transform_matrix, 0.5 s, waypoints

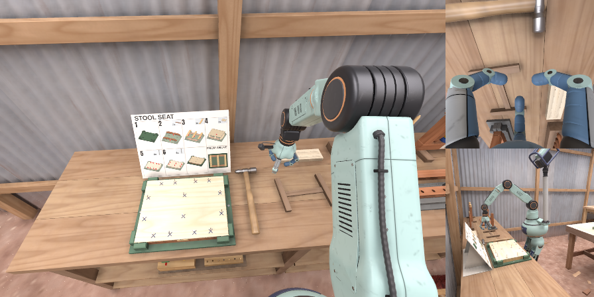R 530 -79 894, -1 0 -100, 81 -59 -1, 44, tips 0 -31 133, 26 15 132, -26 15 132. Base. Head -5 48. Camera 47 203 1564, 67 -6 -74, -9 -100 0
matrix: 0.590 0.808 -0.008 0.530 0.808 -0.590 -0.002 -0.079 -0.006 -0.005 -1.000 0.894; gripper: 0.044; thumb: 0.000 -0.031 0.133; index: 0.026 0.015 0.132; middle: -0.026 0.015 0.132
base: 0.000 0.000 0.000
head: -0.086 0.839

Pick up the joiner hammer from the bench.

matrix: -0.035 0.999 -0.003 0.503 0.999 0.035 0.000 -0.036 0.000 -0.003 -1.000 0.894; gripper: 0.046; index: 0.027 0.016 0.133; middle: -0.027 0.015 0.133
